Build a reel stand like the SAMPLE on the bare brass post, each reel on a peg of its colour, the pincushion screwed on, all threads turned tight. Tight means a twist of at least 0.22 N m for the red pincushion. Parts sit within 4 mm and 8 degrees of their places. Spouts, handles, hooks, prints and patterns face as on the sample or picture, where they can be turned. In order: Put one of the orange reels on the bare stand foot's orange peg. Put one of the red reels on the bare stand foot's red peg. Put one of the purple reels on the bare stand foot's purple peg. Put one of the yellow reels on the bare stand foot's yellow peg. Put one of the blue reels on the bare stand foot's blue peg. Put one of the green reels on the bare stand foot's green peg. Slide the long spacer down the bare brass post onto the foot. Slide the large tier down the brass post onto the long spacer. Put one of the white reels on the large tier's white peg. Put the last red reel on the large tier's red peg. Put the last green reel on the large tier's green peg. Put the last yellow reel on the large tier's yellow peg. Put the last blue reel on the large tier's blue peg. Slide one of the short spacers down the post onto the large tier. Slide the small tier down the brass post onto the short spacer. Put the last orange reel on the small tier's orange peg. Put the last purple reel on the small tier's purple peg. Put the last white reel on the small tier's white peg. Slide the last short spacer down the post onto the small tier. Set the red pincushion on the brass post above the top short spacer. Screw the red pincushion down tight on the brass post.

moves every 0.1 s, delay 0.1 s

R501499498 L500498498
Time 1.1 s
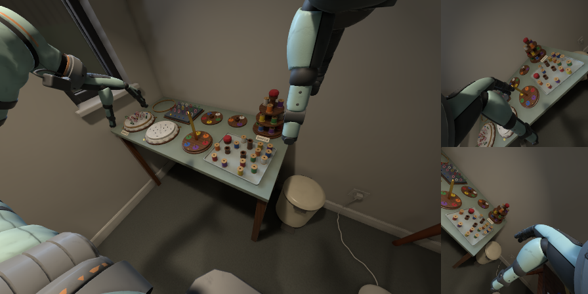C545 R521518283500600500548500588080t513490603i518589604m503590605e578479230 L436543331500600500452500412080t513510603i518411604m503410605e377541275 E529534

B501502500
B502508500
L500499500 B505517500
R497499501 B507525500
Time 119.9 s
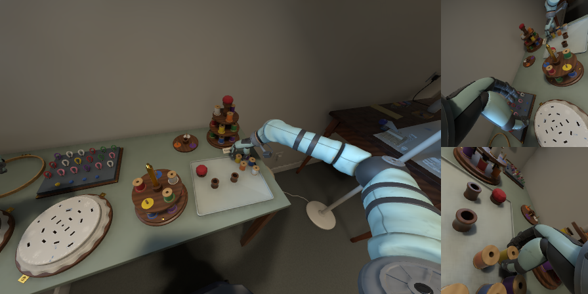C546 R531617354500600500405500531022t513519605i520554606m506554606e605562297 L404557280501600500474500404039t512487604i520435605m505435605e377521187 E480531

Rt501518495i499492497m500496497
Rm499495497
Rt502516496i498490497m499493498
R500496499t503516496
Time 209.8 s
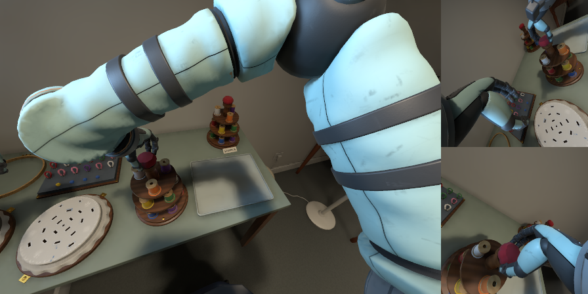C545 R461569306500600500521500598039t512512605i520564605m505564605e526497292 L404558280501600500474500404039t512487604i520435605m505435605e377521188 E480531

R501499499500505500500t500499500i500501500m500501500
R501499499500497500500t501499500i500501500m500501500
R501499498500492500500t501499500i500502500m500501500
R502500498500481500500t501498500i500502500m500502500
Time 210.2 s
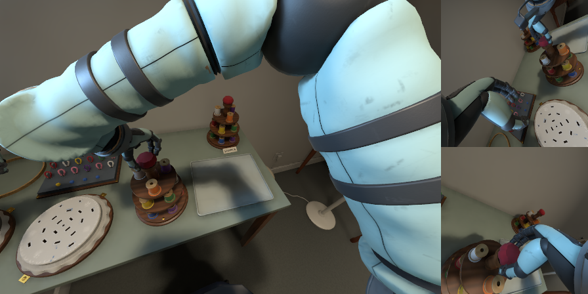C545 R461569306500600500534500594043t512510605i520566606m505566605e523496289 L404558280501600500474500404039t512487604i520435605m505435605e377521187 E480531

R502499499499469500500t500495500i500506500m500505500e526514526
R501499499499458500500m500507500
R502499500500450500500t500497500m501505500
R502499500500447501500m501502500
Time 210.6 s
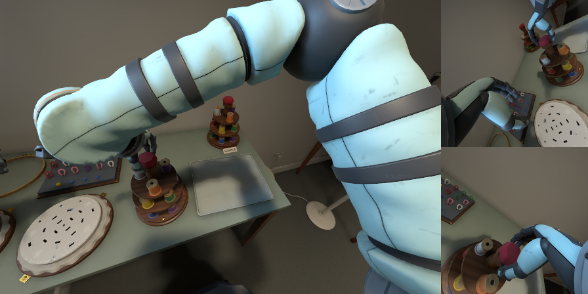C545 R461569306500600500480500598053t512506605i520572606m505572605e538504303 L404558280501600500474500404039t512487604i520435605m505435605e378521187 E480531

R502499500500447501500t500501500
R501499500500447500500t500501500
R501499499500447500500
R501499499499447501500
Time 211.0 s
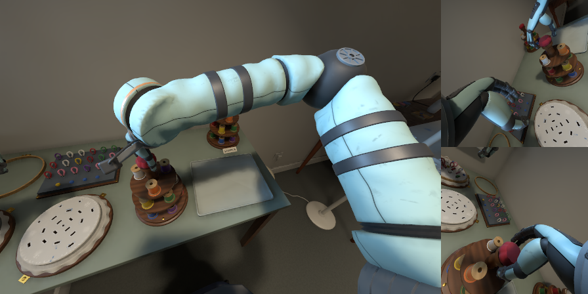C545 R461569305501600501415501553054t512506605i520572606m506573605e555522312 L404557280501600500474500404039t512487604i520435605m505435605e377521187 E480531

R501499500499446501500
R501499501499446500500
R501499500499447500500
R501498499500447501500
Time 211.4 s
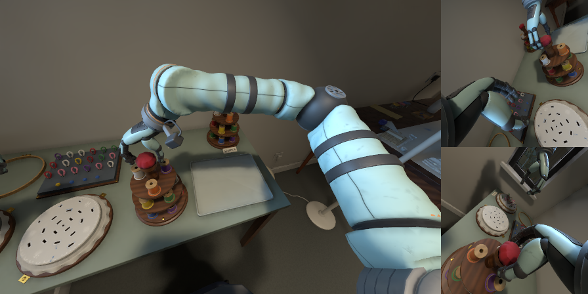C545 R461569306501600500403501474054t512506605i520572606m506573605e554536315 L404557280501600500474500404039t512487604i520435605m505435605e377521187 E480531

R501499499500448501500t500502500i500498500m500497500
R500499498500454500500t500505500i500496500m500495500
R500498498500463500500i500496500m500495500
R501498499500479500500t500504500i500495500m500495500
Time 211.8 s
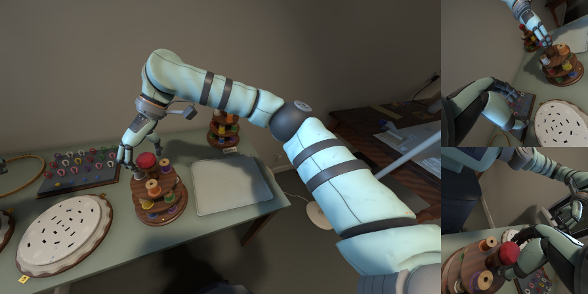C546 R461569306500600500440500420050t513508605i520571606m506571605e543540314 L404558280501600500474500404039t512487604i520435605m505435605e377521187 E480531

R502499499t500504500i500495500m500495500
Rt500499500i500495500m500495500
Rt500504500i500498500m500498500
R502499500501502500500t501513498i499495499m500494498
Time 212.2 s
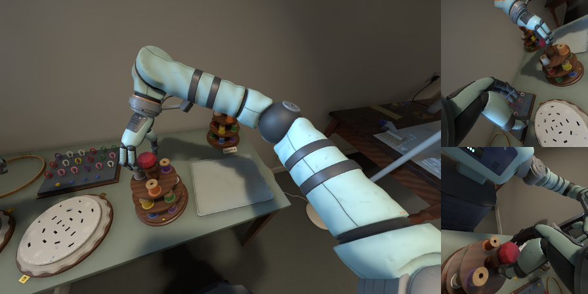C545 R461569306500600499456499410043t512510605i520566606m506566606e539540313 L404558280501600500474500404039t512487604i520435605m505435605e377521187 E480531

R502499500501513500500t502522496i499491498m499490497
R502499500500527500500t502523495i499489498m499489497
R502498499500538500500t502524495i499487498m500487497
R502498499500545500500
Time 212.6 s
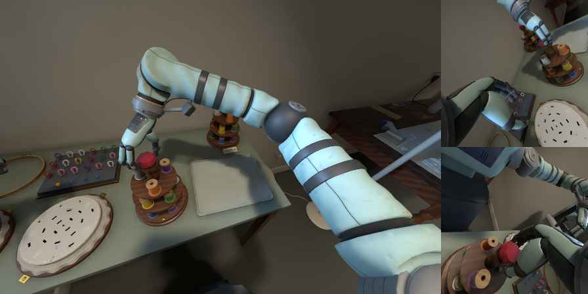C545 R461569306500600500432500426040t512513604i520566605m505566605e547540315 L404558280501600500474500404039t512487604i520435605m505435605e377521187 E480531

R501498499500548500500
R501498499500548500500
R502498499500548501500
R502498499500548501500
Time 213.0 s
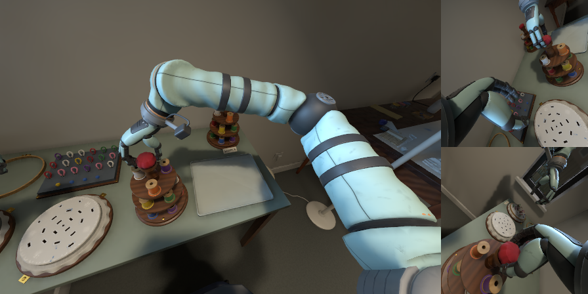C545 R461569306501600500401501489040t512513604i521565605m506565605e557530314 L404558280501600500474500404039t512487604i520435605m505435605e377521187 E480531

R501498499500549500500
R501498499500549500500
R501498499500548500500t504524495
R501498499501548500500
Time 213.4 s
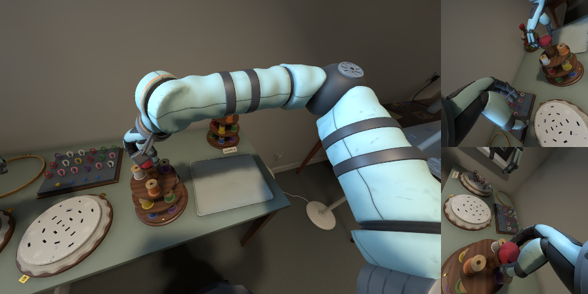C545 R461569306500600499414501551040t511513604i521565605m506565605e554519311 L404558280501600500474500404039t512487604i520435605m505435605e377521187 E480531

R501498499501549500500
R501498499501549500500
R501498499501549500500
R501498499500548500500
